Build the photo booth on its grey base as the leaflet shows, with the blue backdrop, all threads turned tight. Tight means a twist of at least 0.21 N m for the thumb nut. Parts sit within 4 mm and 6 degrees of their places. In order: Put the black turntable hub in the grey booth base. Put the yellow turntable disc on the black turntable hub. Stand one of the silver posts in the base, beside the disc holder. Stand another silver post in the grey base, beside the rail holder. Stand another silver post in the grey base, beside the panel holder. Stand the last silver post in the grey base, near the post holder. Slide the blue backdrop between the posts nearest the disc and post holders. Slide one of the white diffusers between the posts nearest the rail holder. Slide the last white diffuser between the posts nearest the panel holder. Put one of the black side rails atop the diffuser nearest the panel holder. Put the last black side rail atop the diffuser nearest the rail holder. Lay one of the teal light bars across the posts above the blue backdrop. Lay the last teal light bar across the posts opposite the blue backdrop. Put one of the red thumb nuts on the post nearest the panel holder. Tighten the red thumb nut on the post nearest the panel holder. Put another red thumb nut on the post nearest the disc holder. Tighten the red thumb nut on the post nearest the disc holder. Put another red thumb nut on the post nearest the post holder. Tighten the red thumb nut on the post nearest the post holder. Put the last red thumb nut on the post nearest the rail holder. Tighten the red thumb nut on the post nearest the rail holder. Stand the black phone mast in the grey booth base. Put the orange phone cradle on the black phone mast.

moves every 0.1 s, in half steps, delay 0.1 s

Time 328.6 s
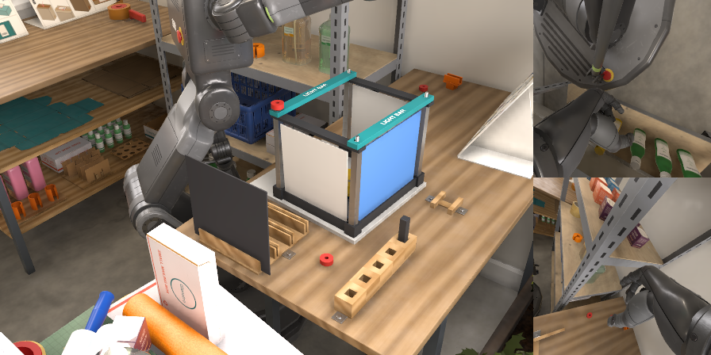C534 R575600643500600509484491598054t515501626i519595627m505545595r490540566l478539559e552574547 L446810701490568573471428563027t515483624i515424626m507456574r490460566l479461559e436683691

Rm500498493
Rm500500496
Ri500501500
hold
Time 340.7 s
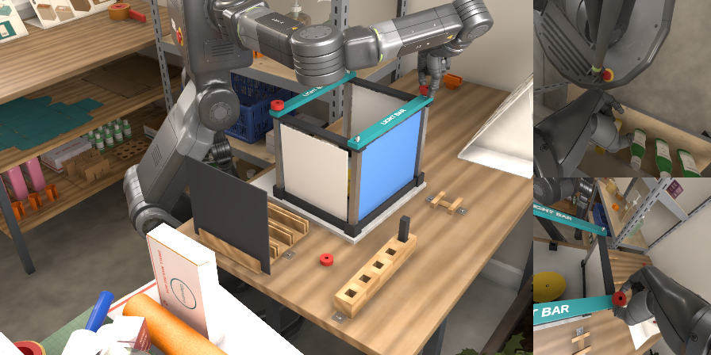C534 R585639541499600500482500598012t515529624i515567625m506545563r490542556l478542551e520600500 L446810701490568573470428563027t515483624i515424626m507456574r490460566l479461559e437683691

hold
R501502504500514500500
R501504504500534500500t502510497i501489497r500501500
R500506502500566500500t502509498i501491498
R500504500500594500500t503508498
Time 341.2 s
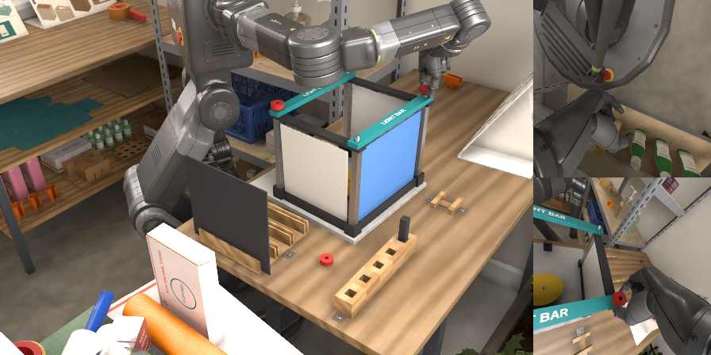C534 R585639541499600500492500600012t515529624i515566625m506545563r490543556l478542551e518600499 L446810701490568573470428563027t515483624i515424626m507456574r490460566l479461559e437683691

R500504500500612500500t502509498
R500504500500614500500
R500504502500612500500
R499504504500608500500e453510490
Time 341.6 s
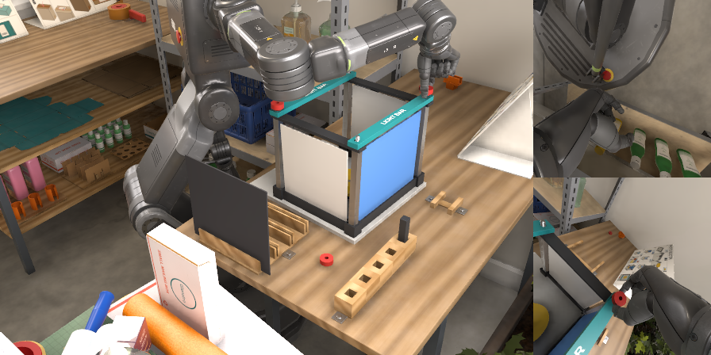C534 R585639541499600500557500582012t516528624i515566625m506545563r490543556l478542551e503603493 L446810701490568573470428563027t515483624i515424626m507456574r490460566l479461559e437683691

R499504504500606500500
R501504504500602500500
R501504504500604500500
R501504504500610500500
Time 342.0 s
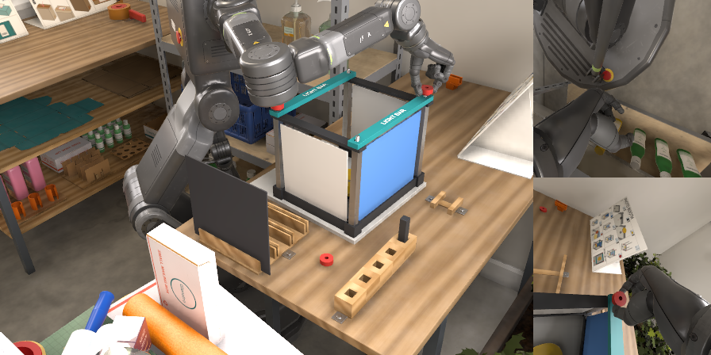C534 R584639541500600501597500525012t515528624i515566625m506545563r490543556l478542551e497604491 L446810701490568573471428563027t515483624i515424626m507456574r490460566l479461559e436683692

R501504504500614500500
R501504504498616502500
R501502504498608502500t501505499i500495499
R501502504498594502500t500501500i500499500e584486539
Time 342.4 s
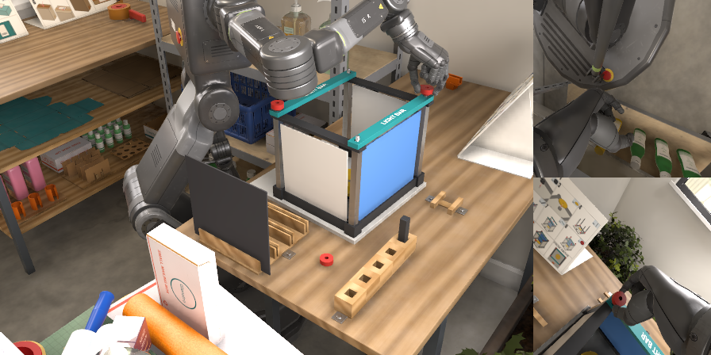C534 R584639541500600502588500452012t515528624i515566625m506545563r490543556l478542551e509602495 L446810701490568573471428563027t515483624i515424626m507456574r490460566l479461559e436683692

Rt500499500i500501500 Le503498494
R502502502498494502500t500498500i500502500
R502504500498442502500t501498500i500502500
R500498500500408500500t500498500i500503500
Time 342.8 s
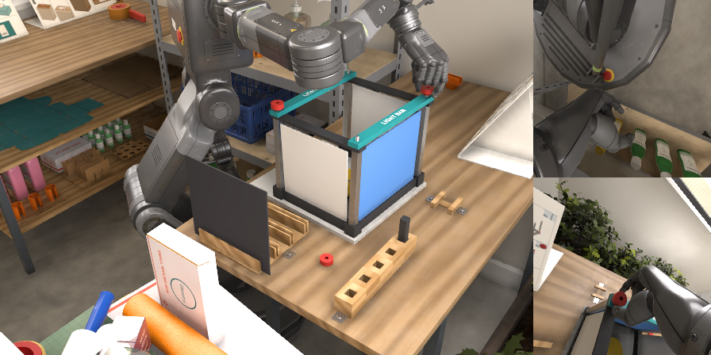C534 R585640541500600501565500424015t515527624i515568625m506545563r490543556l478542551e518601499 L446810701490568573471428563027t515483624i515424626m507456574r490460566l479461559e437683691

R500498502500392500500t500497500i500502500m500499502r500499502l500499501
R500496502500386498500m500498506r500498503l501498503e413514468
R503496504502388498500t500498500m500498507r500499503l501497504 Le500500500
R504496503502392498500m500500506e455514488
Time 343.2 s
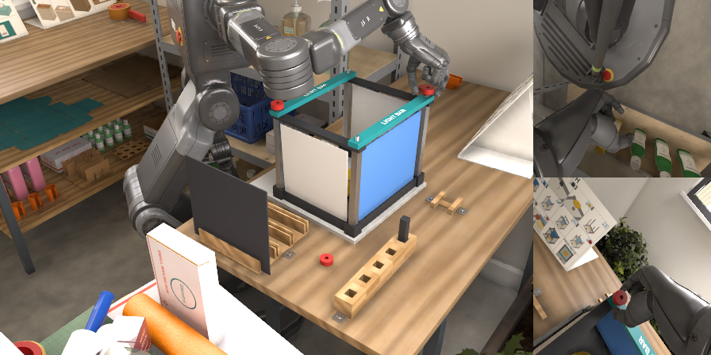C534 R584640541499600500598501482019t515524624i515571625m506544565r490542558l478541553e503603493 L446810701490568573470428563027t515483624i515424626m507456574r490460566l479461559e436683692

R504496503502398498500m500500504r500500502l501499503 Le505498495
R504500503502398498500l500500502
R504498503502398498500m500500502r500500502
R504498503502394500500m500500502r500500502l500500502
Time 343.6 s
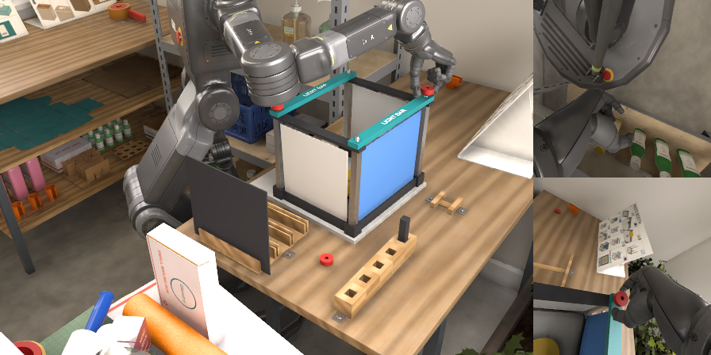C534 R584640541499600500586501551019t515523624i515571625m506543571r490541561l479539556e498604492 L446810701490568573470428563027t515483624i515424626m507456574r490460566l479461559e437683691

R501498504500388500500m500500502r500500502
R501498504500384500500r500500502
R501498504502384498500t500501500i500499500r500499503l500500502
R501498504502394500500t500504500i500495500e583484541
